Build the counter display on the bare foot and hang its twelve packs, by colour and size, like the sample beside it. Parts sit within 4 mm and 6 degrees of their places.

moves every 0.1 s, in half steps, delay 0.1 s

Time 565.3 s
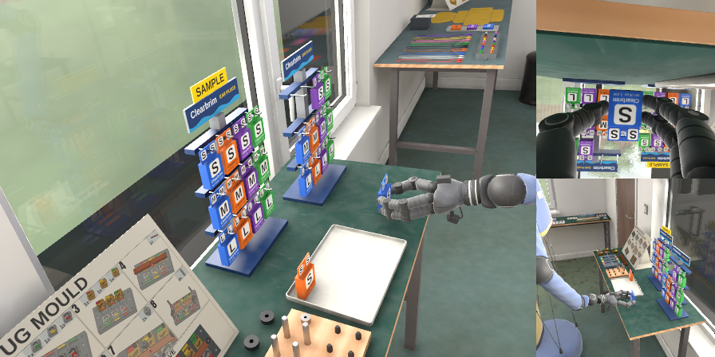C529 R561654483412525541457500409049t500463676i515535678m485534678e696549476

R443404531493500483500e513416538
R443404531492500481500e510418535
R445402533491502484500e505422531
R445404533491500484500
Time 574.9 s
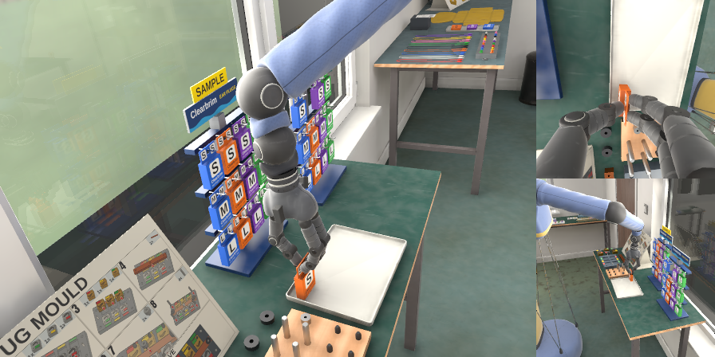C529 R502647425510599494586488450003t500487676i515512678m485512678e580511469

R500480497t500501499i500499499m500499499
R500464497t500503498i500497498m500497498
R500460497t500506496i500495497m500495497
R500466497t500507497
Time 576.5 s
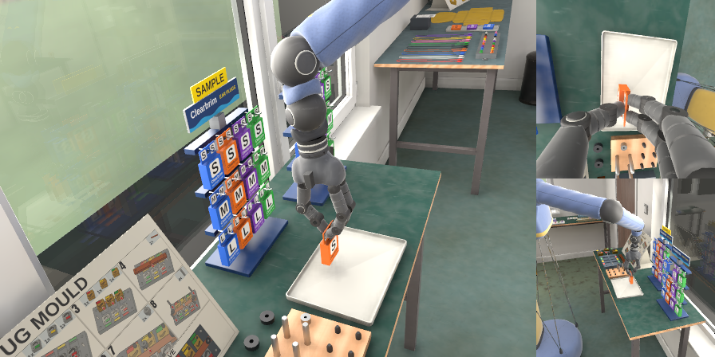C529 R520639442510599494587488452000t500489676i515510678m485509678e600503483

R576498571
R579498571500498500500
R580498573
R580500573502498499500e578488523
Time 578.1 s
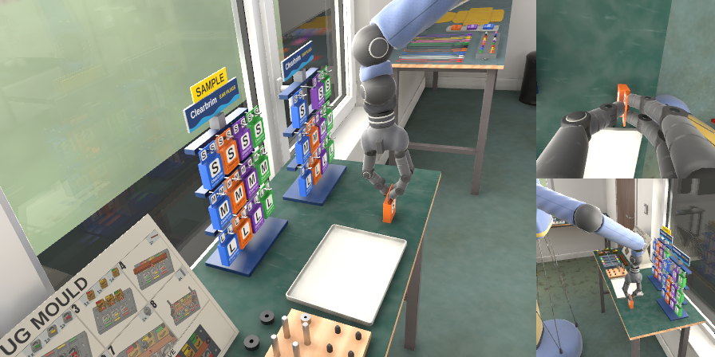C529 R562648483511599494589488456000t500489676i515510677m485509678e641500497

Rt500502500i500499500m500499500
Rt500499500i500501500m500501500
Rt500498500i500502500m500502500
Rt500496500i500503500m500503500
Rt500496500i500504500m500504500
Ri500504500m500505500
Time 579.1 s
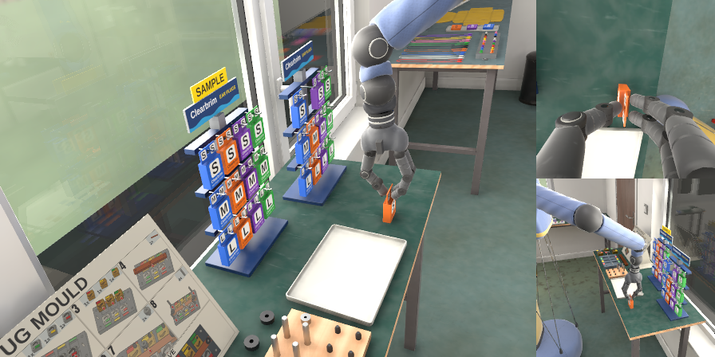C529 R562648483511599494589488456011t500482676i515516678m485516678e641500497

R505470496501504504500t500487500i500513500m500513500
R509450496497508510500t500480500i500520500m500520500e546474509
R520460490495520521500t500477500i500523500m500523500e589474510
R529482486492530530500i500517500m500517500e630496505
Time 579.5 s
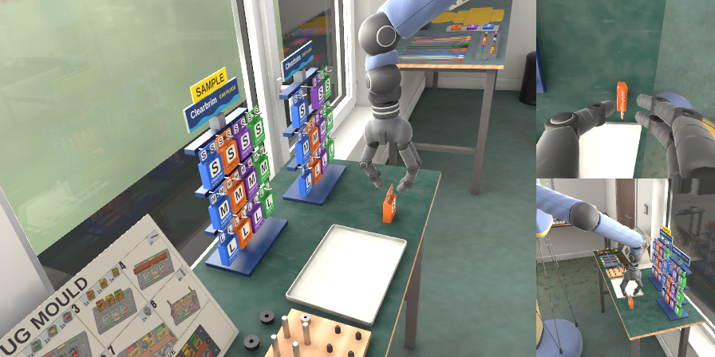C529 R563642483505600492587492452042t500467676i515531678m485531678e647497498

R537496483491536539500t500491500e660514496
R539502482489538543500e664520485
R538504480487540544500
R533506481488542545500
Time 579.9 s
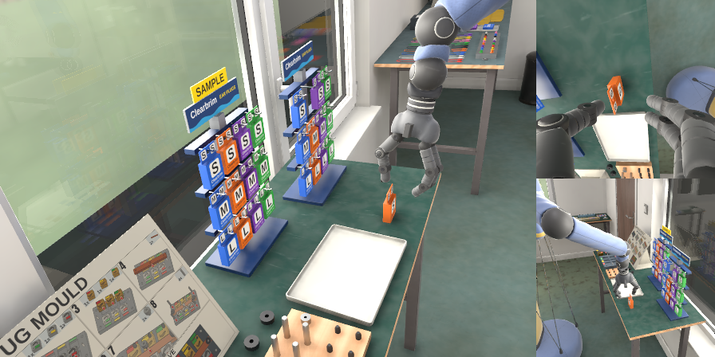C529 R570642479475596488571510430067t500454676i515544678m485544678e677497498

R532512482490542547500
R530518483490542547500
R528524485490540547500
R523528488491540546500
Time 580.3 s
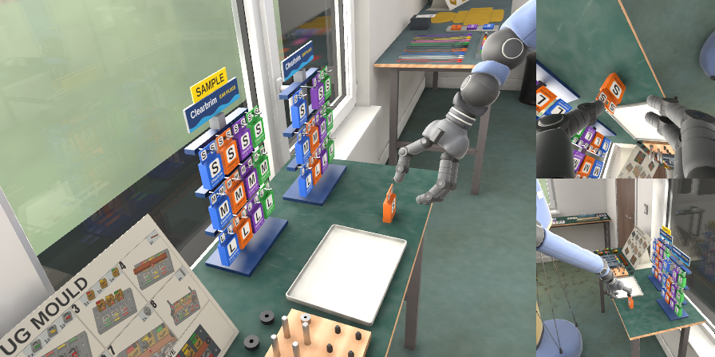C529 R576645476443582494540521411067t500454676i515544678m485544678e705502491

R519530492492540543500
R513532493492538543500e502558486
R507534493492538543500
R499534496492540543500
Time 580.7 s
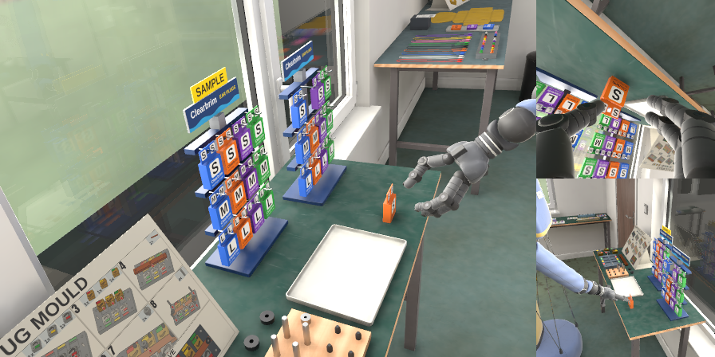C529 R578651475421561508507522403068t500454676i515544678m485544678e712511487

R494536499493542545500
R490536500491542546500
R489536498491542546500
R489532498494538539500
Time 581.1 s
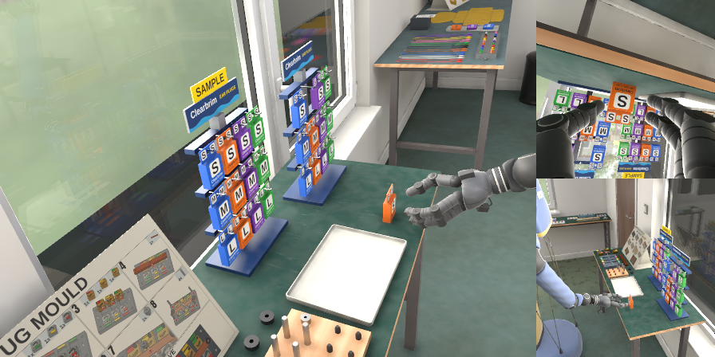C529 R576658477412536530472510404068t500454676i515544678m485544678e705533482

R492526496495532531500e455610451
R496514495498520518500
R498506494
hold
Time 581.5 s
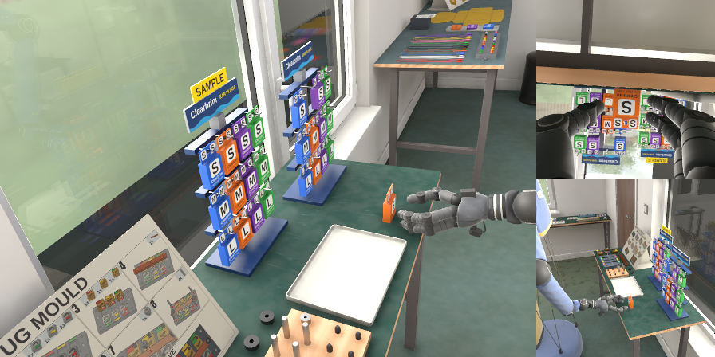C529 R575662477413521545454500411068t500454676i515544678m485544678e697553474

hold
hold
hold
hold
R481496508501496502500
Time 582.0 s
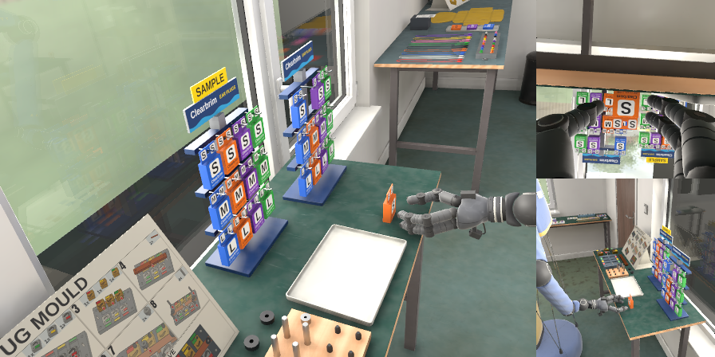C529 R574663477413521545454500411068t500454676i515544678m485544678e697555473

R461496518500494503500
R455496520500496500500
R463496514
R479496508
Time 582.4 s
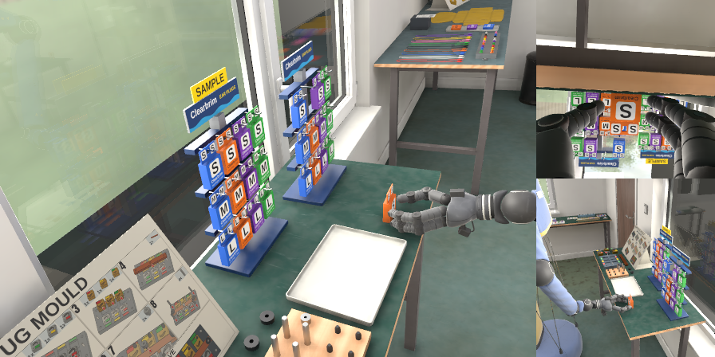C529 R568663480412520543457500410068t500454676i515544678m485544678e694555474

hold
hold
Rt500504500i500496500m500496500
Rt500505500i500495500m500495500
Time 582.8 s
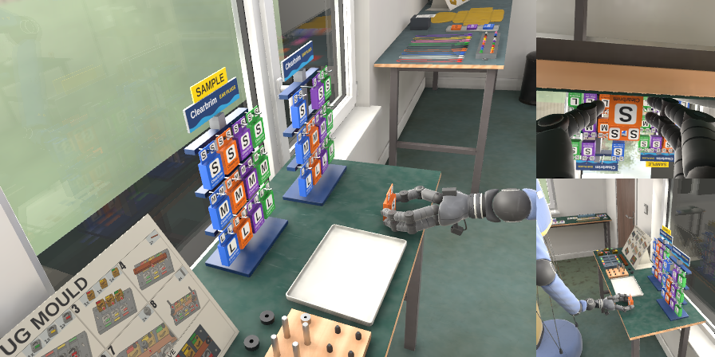C529 R565662481412520543457500410068t500454676i515544678m485544678e693555474

Rt500505500m500495500
Rt500505500i500495500m500495500
Rt500505500i500495500m500495500
Rt500505500i500495500m500495500
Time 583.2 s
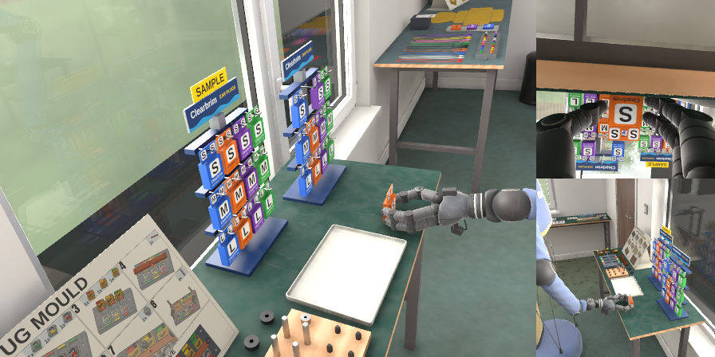C529 R565663481412521543457500410057t500459676i515539678m485539678e693555474

Rt500505500i500495500m500495500
Rt500501500i500499500m500499500
Rt500503499i500498499m500498499
Rt500507498i500496499m500496499
R500492500t500508498i500494499m500494499
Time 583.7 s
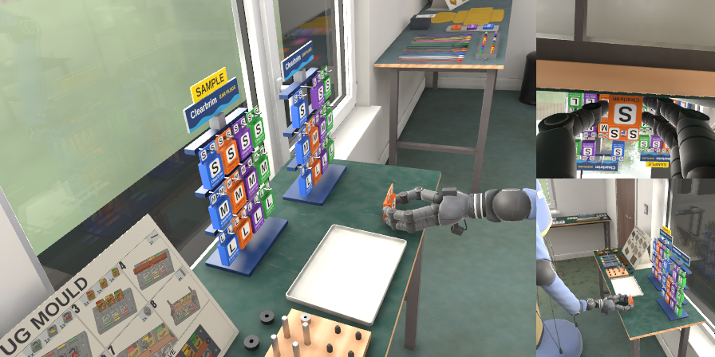C529 R565663481412521543457500410051t500462677i515536678m485536678e693555474

R493468507499498498500e504470519
R485440516496498495500t500508499i500494499m500494499e512444531
R473424532496498491500e520424538
R463418541495498486500e523414538
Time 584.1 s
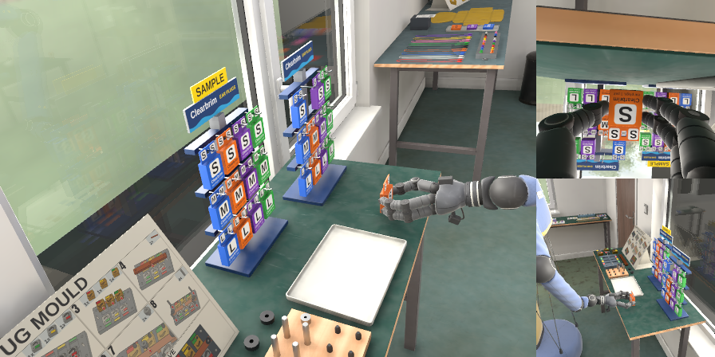C529 R563655484412524542457500410049t500464676i515535678m485535678e694549477

R460416546494496485500e523410538
R461414548494496485500e523410532
R461416548494496485500e523414528
R461414548494496485500
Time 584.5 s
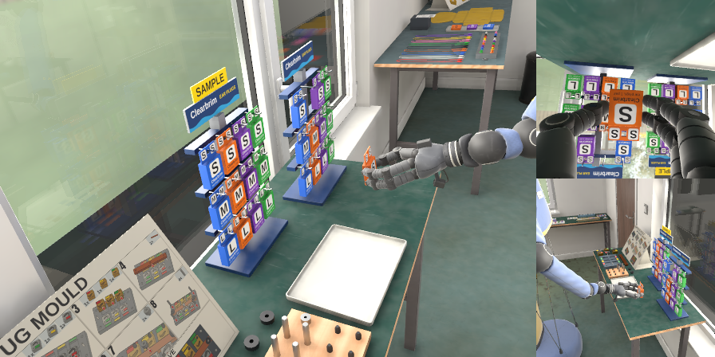C529 R554637495415535539459501409049t500464677i515535678m485535678e698531485

R462416547494496485500
R461414545494496485500
R461416545493496483500
R460416546493496483500
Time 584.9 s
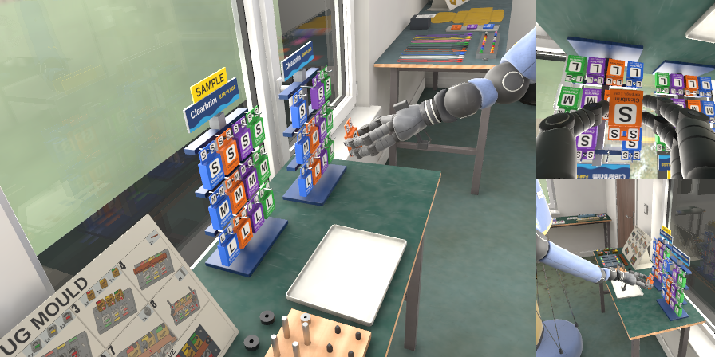C529 R545620505418545536461501408049t500464677i515535678m485535678e702515489

R460416546494496485500e491446514
R461420545494496485500
R466430539493496487500
R476446528495498489500
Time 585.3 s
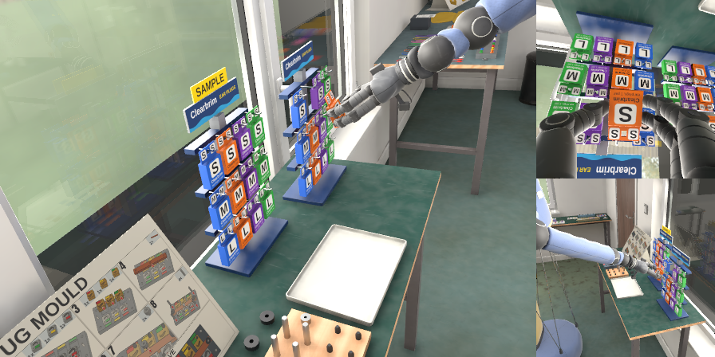C529 R537603516423555531463501407049t500464677i515535678m485535678e701504492

R488468514
hold
hold
hold
hold
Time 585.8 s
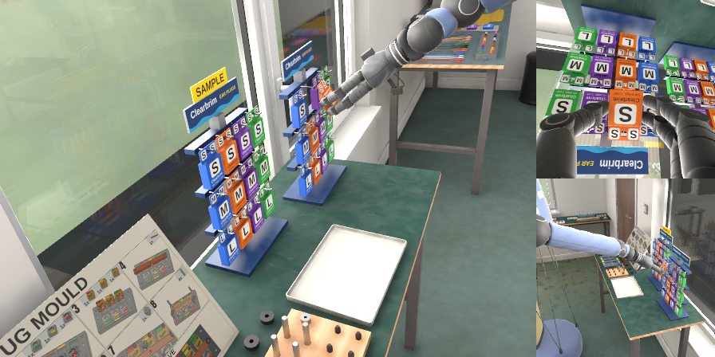C529 R535598519425559530464501407049t500464677i515535678m485535678e699500493

hold
hold
R490494503498496501500
R479492508497494502500
R477494509
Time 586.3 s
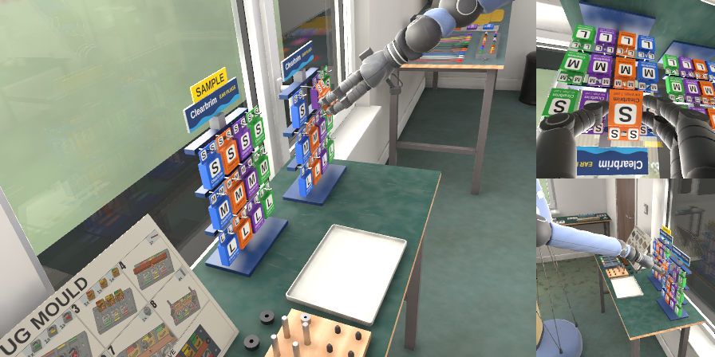C529 R533598519424559528465500406049t500464677i515535678m485535678e699501493

R483500507500498503500
R486502505502500503500
R490502503502500503500
R494500499
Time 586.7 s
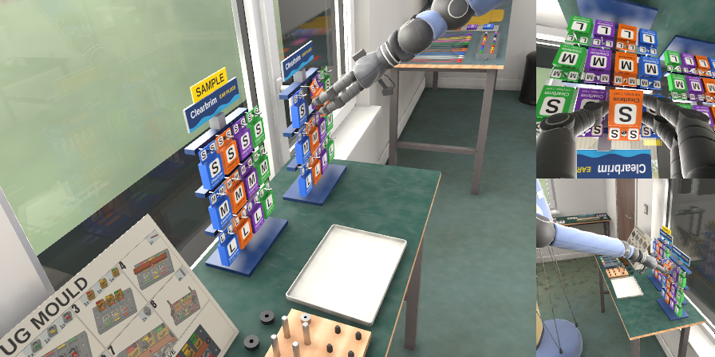C529 R529599521423557527466499406049t500464677i515535678m485535678e695502494

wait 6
Rt500504499i500497499m500497499
Rt500501500i500499500m500499500
Rt500498500i500502500m500502500
Rt500497500i500503500m500503500
Rt500496500i500504500m500504500
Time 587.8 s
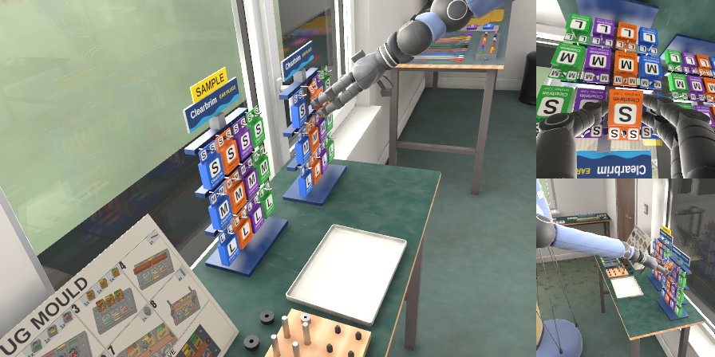C529 R529599522422557527467499406052t500462677i515537678m485537678e695503494

Ri500504500m500504500
Rt500497500i500502500
hold
R511496492i500501500
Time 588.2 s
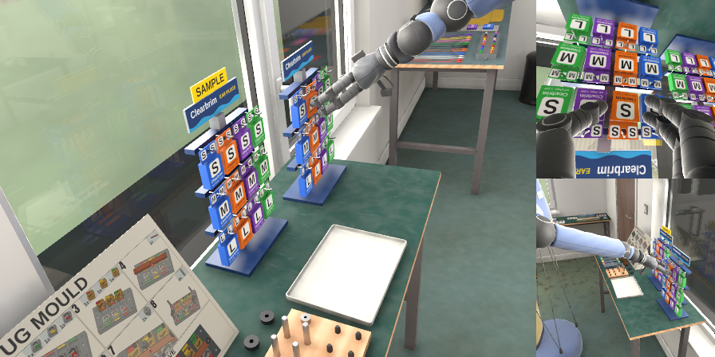C529 R529599522422557527467499406060t500458677i515540678m485540678e695503494

R530496481501500502500
R535492480504500502500t500509500i500492500m500492500
R519486486508500504500t500512500i500488500m500488500
R504484495511500505500t500512500i500488500m500488500
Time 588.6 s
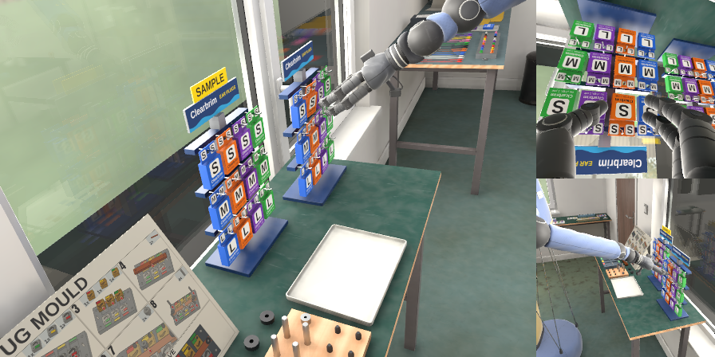C529 R534598519422555528467500406053t500462677i515537678m485537678e700502493

R496486498512498503500t500513500i500488500m500488500e498498501
R494484499512498503500t500512500i500489500m500488500
R494482499511500505500t500502499i500499500m500498500
R496482498511500505500t500505498i500496499m500496499
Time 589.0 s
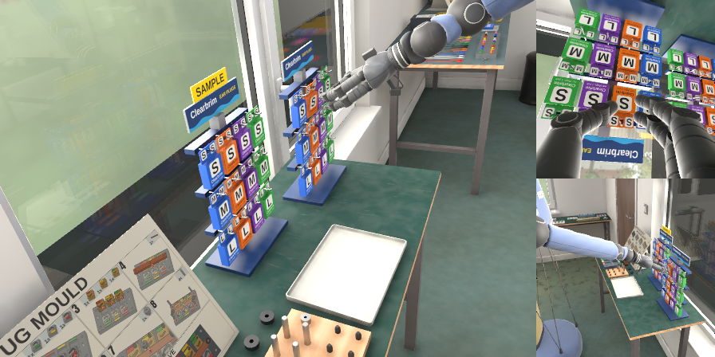C529 R533596519420551532467508406023t500477677i515523678m485522678e700501493

R496482498512498506500t500501500i500499500m500499500
R497482500512498506500t500504500i500497500m500497500
R496484501511500505500t500505499i500496499m500496499
R490488503508500504500t500501500i500498500m500497500
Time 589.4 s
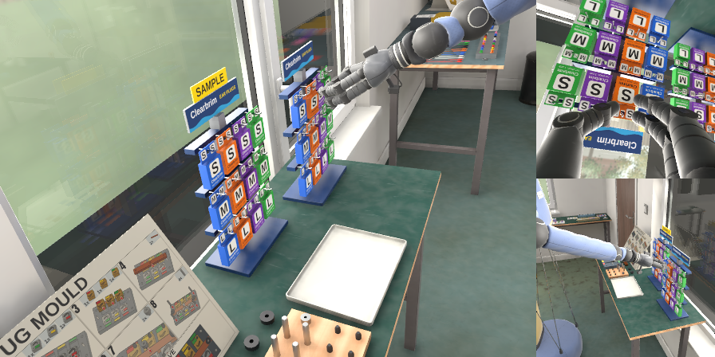C529 R532592520418545535468514406019t500480676i515521678m485521678e701502492

R482492503t500501500m500499500
R482496506503500500500t500502500i500498500m500498500
R480496507t500499500i500501500m500501500
R480496507t500502500i500498500m500498500
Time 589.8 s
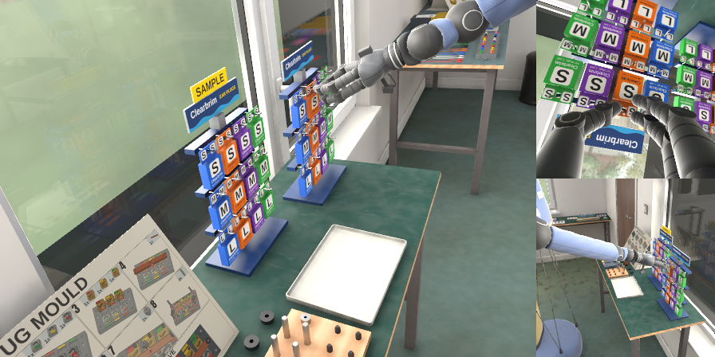C529 R529591521417543536468517407014t500482676i515519677m485518678e699503493

R482496506t500498501i500500501m500500501
R486496505
hold
hold
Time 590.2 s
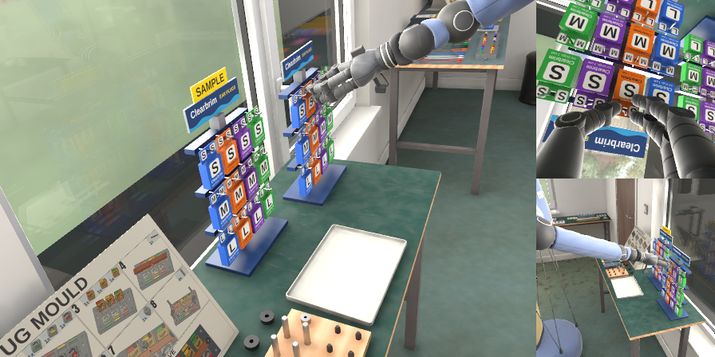C529 R525591523417543536468517407015t500481676i515519678m485518678e695504494

hold
hold
hold
hold
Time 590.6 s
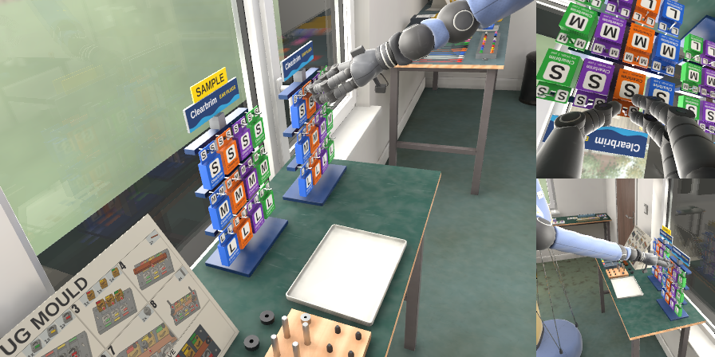C529 R525591523417543536468517407016t500480676i515519678m485518678e695504494

hold
hold
hold
hold
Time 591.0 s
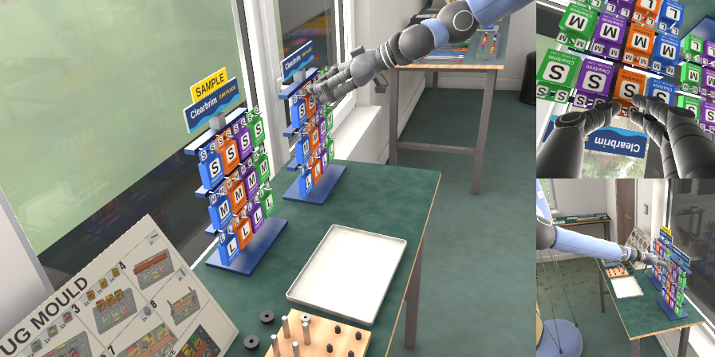C529 R525591523417543536468517407016t500480676i515519678m485518678e695504494

R513496491t500495500i500503500m500504500
R525496484
R532496482
R530494481t500497500i500503500m500503500
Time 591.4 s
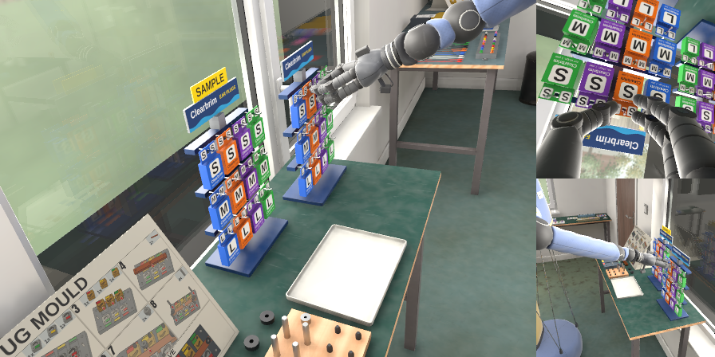C529 R529591522417543537468517407022t500476677i515521678m485521678e698504493

R527484483498500497500t500490500i500511500m500511500
R528476487494502492500t500482500i500519500m500519500
R527470490492502489500t500476500i500524500m500523500e525466497
R529466492491504487500t500481500i500520500m500519500
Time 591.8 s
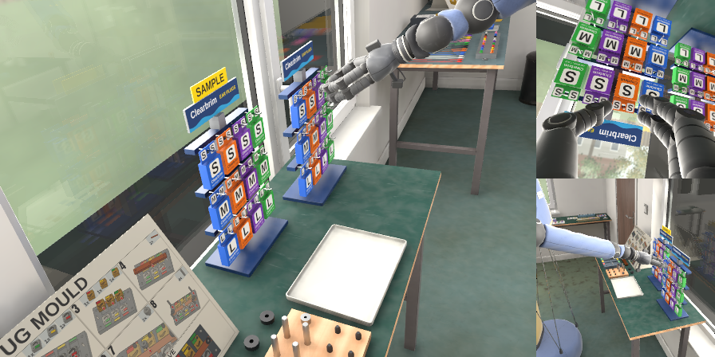C529 R535588519419547536467515407049t500463677i515535679m485535679e704501492

R526462491489504485500
R524462492489504485500
R521458495488504484500
R519456496485504483500
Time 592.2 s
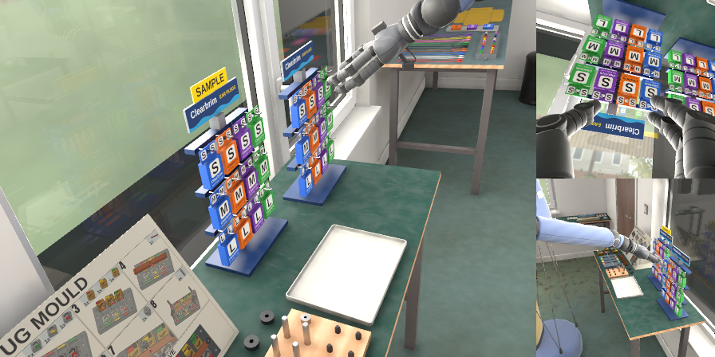C529 R541581518425557535466512407079t500448677i515550679m485549679e709494491

R519456496487504482500
R520456498487504482500
R520456498487504482500
R520456498487504482500
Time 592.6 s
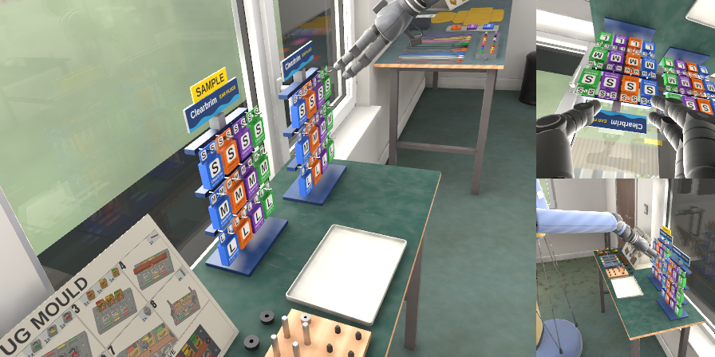C529 R546573518434568531464507407080t500448677i515551679m485550679e709489491

R519458496488504484500
R518458497488504484500
R515466497489504485500
R510470497492502489500
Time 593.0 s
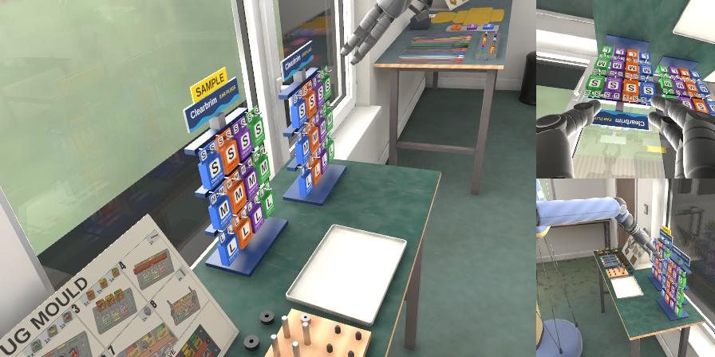C529 R550565517443578526462503408080t500448677i515551679m485550679e707485492

R509472496492502489500
R512474496493502490500e486482505
R506482495495502494500
hold
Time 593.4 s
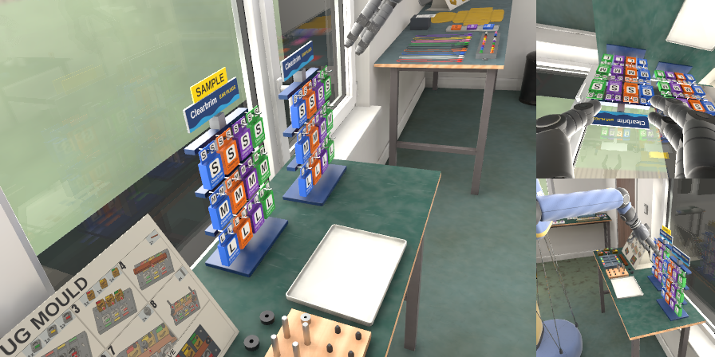C529 R553560517448583523461501408080t500448677i515551679m485550679e704482493

R500496497
hold
hold
hold
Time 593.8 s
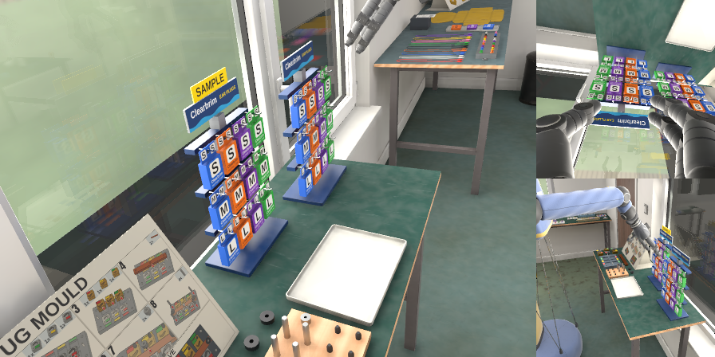C529 R553560517449583522460500408080t500448677i515551679m485550679e704481493

hold
hold
hold
R499496496
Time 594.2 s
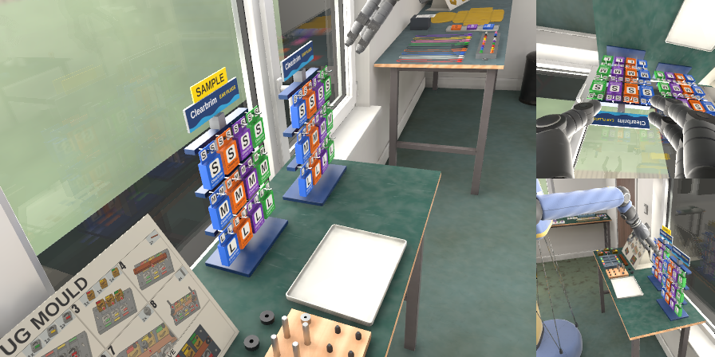C529 R553560517449583522460500408080t500448677i515551679m485550679e704481493

hold
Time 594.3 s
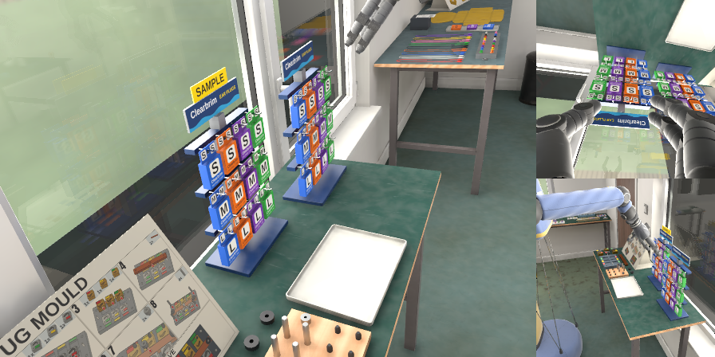C529 R553560517449583522460500408080t500448677i515551679m485550679e704481493

hold
hold
hold
hold
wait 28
done
